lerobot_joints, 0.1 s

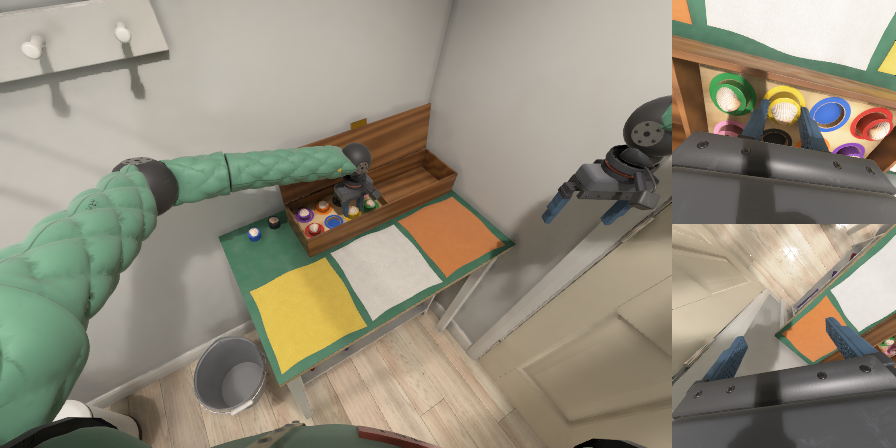R joints -26 142 -10 126 118 -32 28, 563 -480 343, 0 0 -100, 0 100 0, 110. L joints 67 20 -91 81 -111 78 -85, 809 -29 76, 0 0 -100, -53 85 0, 41. Torso joints 839. Base. Head 2 50. Camera 142 -1 813, 64 2 -77, 3 -100 0
{"right_j1.pos": -26.2, "right_j2.pos": 142.0, "right_j3.pos": -10.3, "right_j4.pos": 126.2, "right_j5.pos": 118.5, "right_j6.pos": -31.7, "right_j7.pos": 28.5, "right_grip.pos": 100, "left_j1.pos": 67.1, "left_j2.pos": 20.0, "left_j3.pos": -90.8, "left_j4.pos": 81.1, "left_j5.pos": -110.8, "left_j6.pos": 78.0, "left_j7.pos": -84.8, "left_grip.pos": 37, "t1.pos": 839.2, "forward.pos": 0.0, "left.pos": 0.0, "turn_left.pos": 0.0, "pan.pos": 2.0, "tilt.pos": 50.0}

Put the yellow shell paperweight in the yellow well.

{"right_j1.pos": -26.2, "right_j2.pos": 142.0, "right_j3.pos": -10.3, "right_j4.pos": 126.2, "right_j5.pos": 118.5, "right_j6.pos": -31.7, "right_j7.pos": 28.5, "right_grip.pos": 100, "left_j1.pos": 66.9, "left_j2.pos": 19.9, "left_j3.pos": -90.9, "left_j4.pos": 80.8, "left_j5.pos": -110.9, "left_j6.pos": 77.8, "left_j7.pos": -84.9, "left_grip.pos": 31, "t1.pos": 839.3, "forward.pos": 0.0, "left.pos": 0.0, "turn_left.pos": 0.0, "pan.pos": 2.0, "tilt.pos": 50.0}
